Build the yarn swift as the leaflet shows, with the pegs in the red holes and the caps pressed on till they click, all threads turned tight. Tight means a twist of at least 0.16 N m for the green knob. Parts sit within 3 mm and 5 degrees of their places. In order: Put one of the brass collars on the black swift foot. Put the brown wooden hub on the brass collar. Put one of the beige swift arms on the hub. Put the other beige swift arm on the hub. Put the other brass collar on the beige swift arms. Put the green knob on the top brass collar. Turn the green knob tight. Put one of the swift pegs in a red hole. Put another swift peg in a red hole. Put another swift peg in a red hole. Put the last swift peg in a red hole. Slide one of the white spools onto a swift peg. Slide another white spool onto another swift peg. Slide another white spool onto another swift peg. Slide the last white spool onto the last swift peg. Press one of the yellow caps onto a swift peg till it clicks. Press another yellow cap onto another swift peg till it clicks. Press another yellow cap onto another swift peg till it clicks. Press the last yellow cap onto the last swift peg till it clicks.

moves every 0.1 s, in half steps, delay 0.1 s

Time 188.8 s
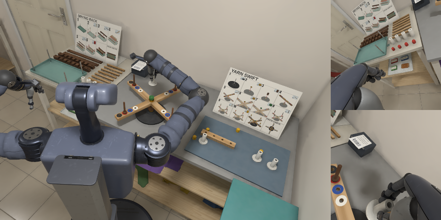C544 R495694519499600499524501597013t514531624i523557625m506560625r490542556l478542551e549665448 L356691455500600500500500400096t515512623i521394624m504394625r487393622l472396602e311673371

R412482555502486502500
R420486551502486500500
R428492545502488500500
R449500534
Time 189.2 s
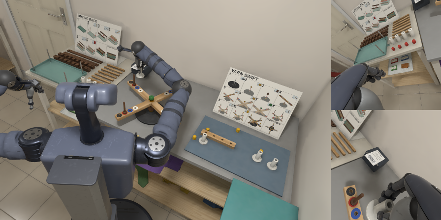C544 R473690532499600498512502599013t514531624i523557625m506560625r490542556l478542551e529663456 L356691455500600500500500400096t515512623i521394624m504394625r487393622l472396602e311673371

R471506521
R490506510
hold
hold
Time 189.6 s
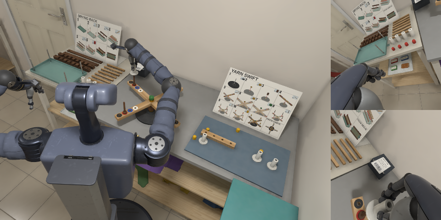C544 R465691538499600499509501600013t514531624i523557625m506560625r490542556l478542551e519663458 L356691455500600500500500400096t515512623i521394624m504394625r487393622l472396602e311673371

hold
R500502500
R500504498502500504500
R500508496504500506500
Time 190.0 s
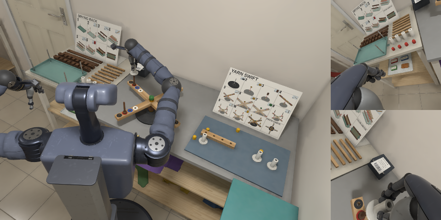C544 R465691538499600499509501600013t514531624i523557625m506560625r490542556l478542551e519663458 L356691455500600500500500400096t515512623i521394624m504394625r487393622l472396602e311673371

R502510498502500506500
R500510500
R502508502500500502500
R502508502t502517495i498489496m500494498r500501500
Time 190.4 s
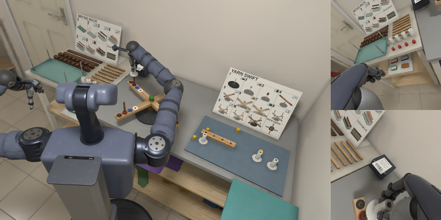C544 R465693537495600500509500600013t514531624i523557625m506560625r490542556l478542551e522665458 L356691455500600500500500400096t515512623i521394624m504394625r487393622l472396602e311673371

R502510500
R500510500
R500510500
R500510500e504498498
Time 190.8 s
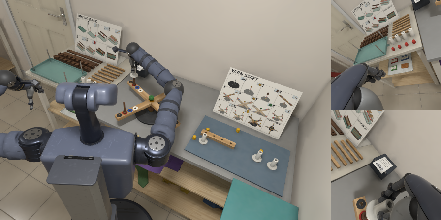C544 R465695538495600501509500600013t514531624i524557625m506561626r490543556l478542551e523666458 L356691455500600500500500400096t515512623i521394624m504394625r487393622l472396602e311673371

R500510500
R500508500
R500506498
hold
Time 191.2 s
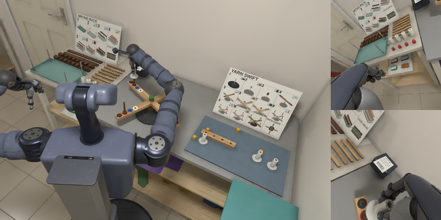C544 R465698538495600501509500600013t513531624i524557625m506561626r490543556l478542551e523666458 L356691455500600500500500400096t515512623i521394624m504394625r487393622l472396602e311673371

hold
R500500500
R500502500
R500508500
R500518500
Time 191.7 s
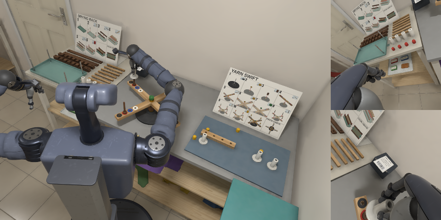C544 R465698538495600501509500600013t513531624i524557625m506561626r490543556l478542551e523667458 L356691455500600500500500400096t515512623i521394624m504394625r487393622l472396602e311673371

R500530500
R500540500
R500544498
R500540498t504516495m500492497
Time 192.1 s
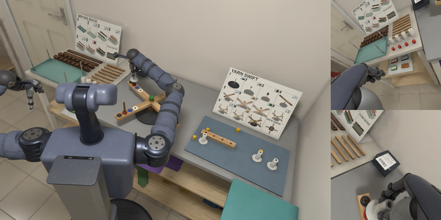C544 R465704538495600501509500600013t513531624i524557625m506561626r490543556l478542551e524670458 L356691455500600500500500400096t515512623i521394624m504394625r487393622l472396602e311673371

R500530500
R500520500t503512497i499492497m500494498
R500510500t500504499i500497499m500498499
R500504500t499500500i500501500m500501500
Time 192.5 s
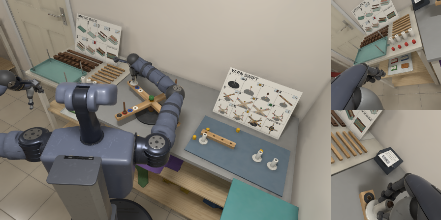C544 R465711537495600500509500600013t514531624i524557625m506560626r490543556l478542551e525674458 L356691455500600500500500400096t515512623i521394624m504394625r487393622l472396602e311673371

Rt499498500i499502500m500503500
Rt500497500i500503500m500504500
Rt500496500i500504500m500504500
Rt501492500i500513500m500509500r500498503l500499501
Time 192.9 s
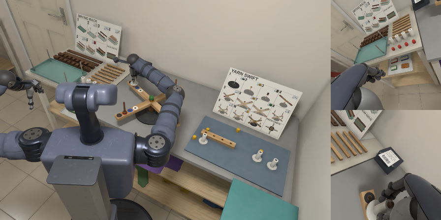C544 R465711538495600501509500600019t514528625i524560625m506564626r490543556l478542551e525674458 L356691455500600500500500400096t515512623i521394624m504394625r487393622l472396602e311673371

Rt501495500r500497504l501498505
Rr500498507l500499504
Ri500502500l500499503
Rr500500504l500500502
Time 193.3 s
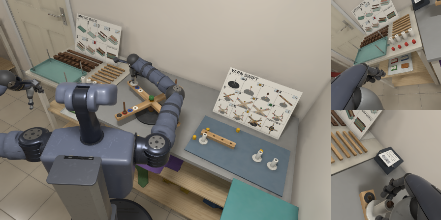C544 R465711538495600501509500600035t514522625i524572626m506572626r490540562l478540555e525674458 L356691455500600500500500400096t515512623i521394624m504394625r487393622l472396602e311673371

R502488498
R504474498r500500502l501500502
R510452490r500500502
R523438481t501499500i500501500m500501500l500500502e526464489
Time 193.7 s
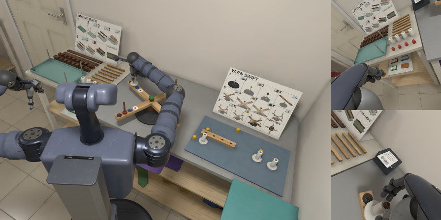C544 R466708537495600501509500600035t514522625i524572626m506572626r490540565l478540558e525673458 L356691455500600500500500400096t515512623i521394624m504394625r487393622l472396602e311673371

R545438462500504500500l500500501
R568452445500506500500
R581474435500508498500t500499500i500501500l501499501
R587492431498510498500
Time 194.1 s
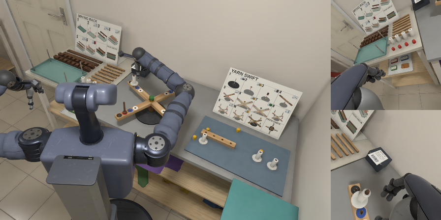C544 R477696528495600502512499599037t515521625i524573626m506573626r490540566l478540559e536667454 L356691455500600500500500400096t515512623i521394624m504394625r487393622l472396602e311673371

R585506429498512498500
R585514429498510498500e582508447
R585518429498510500500e582510439
R585520429498510500500e577512435
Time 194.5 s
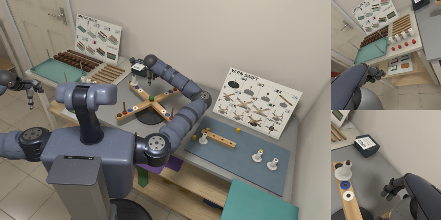C544 R495697513497600502520499598038t515520625i524573626m506573626r490540566l479539560e555668444 L356691455500600500500500400096t515512623i521394624m504394625r487393622l472396602e311673371

R585522429496508498500e573512429
R585524429496508498500
R585522431498508500500
R585520431498510500500
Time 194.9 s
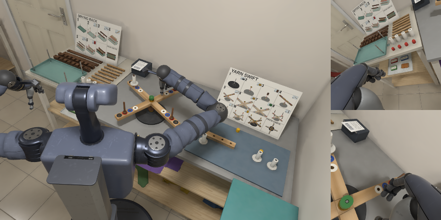C544 R514702498497600501527500596038t515520625i524573626m506573626r490540566l479539560e571671428 L356691455500600500500500400096t515512623i521394624m504394625r487393622l472396602e311673371

R585520431498510498500
R583520431498508498500
R583520431498508498500
R583520429498508498500
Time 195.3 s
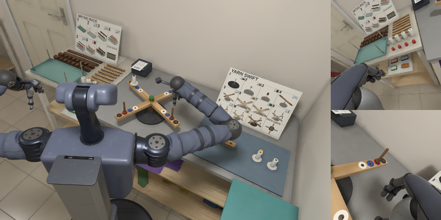C544 R532706483498600501533500594038t515520625i524573626m506573626r490540566l479539560e583675408 L356691455500600500500500400096t515512623i521394624m504394625r487393622l472396602e311673371

R583520429498508500500
R583520431500510500500
R583522433500510498500
R583528433498510498500
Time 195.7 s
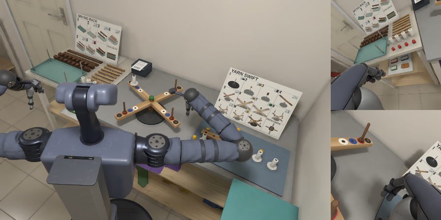C544 R550711467499600501540500592038t515520625i524573626m506573626r490540566l479539560e588676382 L356691455500600500500500400096t515512623i521394624m504394625r487393622l472396602e311673371

R581534433498510498500e488502389
R576544437498510498500e482504399
R562552450e479502419 Le500496498
R545558464500502500500
